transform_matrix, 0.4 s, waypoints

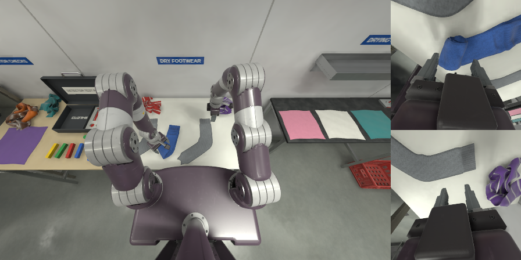R 504 -113 999, 0 0 -100, 100 -4 0, 42. L 328 208 926, 8 -7 -99, 72 -68 11, 80. Base. Head 0 60. Camera 10 0 1688, 50 0 -87, 0 -100 0
right matrix: 0.039 0.999 0.004 0.504 0.999 -0.039 0.004 -0.113 0.004 0.004 -1.000 0.999; gripper: 0.042
left matrix: 0.686 0.723 0.077 0.328 0.727 -0.682 -0.074 0.208 -0.001 0.107 -0.994 0.926; gripper: 0.080
base: 0.000 0.000 0.000
head: 0.000 1.048

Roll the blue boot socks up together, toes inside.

right matrix: 0.039 0.999 0.004 0.504 0.999 -0.039 0.003 -0.113 0.003 0.004 -1.000 1.000
left matrix: 0.766 0.641 0.042 0.330 0.637 -0.766 0.086 0.219 0.088 -0.039 -0.995 0.922; gripper: 0.067
